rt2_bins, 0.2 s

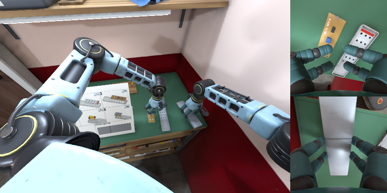R 545 -10 62, 0 0 -100, -79 61 0, 42, tips 18 -29 131, 19 29 131, -19 29 131, -19 -29 131. L 463 173 50, 0 0 -100, 86 -51 0, 18, tips 19 16 109, 19 -18 109, -19 -18 109, -19 17 109. Base. Head 31 50. Camera 120 41 627, 54 33 -77, 52 -85 0

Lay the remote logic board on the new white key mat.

0 128 128 128 128 128 128 194 128 128 128 128 128 128 128 128 128 128 128 128 121 136 119 128 127 89 217 128 128 128 128 129 127 128 129 127 128 128 127 128 128 128 128 128
